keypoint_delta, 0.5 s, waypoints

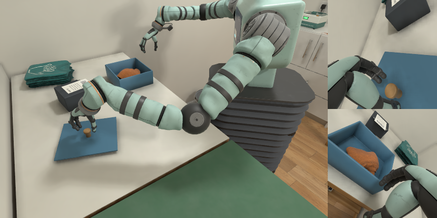R -80 414 1097, 1 100 0, -92 1 -38, 53, tips 13 6 105, 18 72 105, 3 72 105. L -279 484 528, 0 100 0, 96 0 -27, 46, tips 13 -9 105, 17 -68 105, 3 -68 105. Base. Camera 1335, 0 60 80, 100 0 0

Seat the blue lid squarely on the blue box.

R500501500505499502497499498t500500500i500502500m500501500 L500520500486500504514500496t500493500i500509500m500509500 B500500500
